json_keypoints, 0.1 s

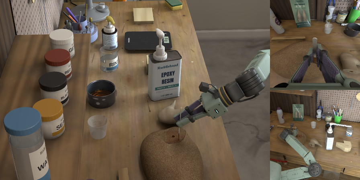R 732 -60 1049, 81 -2 -59, -3 -100 0, 8. Base. Camera 952 1031 1980, -5 -80 -59, -100 7 0
{"arm": {"points": [634.7, -57.5, 1119.2, 732.2, -46.1, 1048.6, 731.4, -74.4, 1048.7]}, "base": [0.0, 0.0, 0.000]}

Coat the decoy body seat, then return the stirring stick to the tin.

{"arm": {"points": [634.5, -64.0, 1118.4, 731.6, -56.2, 1047.7, 731.1, -76.2, 1047.6]}, "base": [0.1, 0.0, 0.000]}
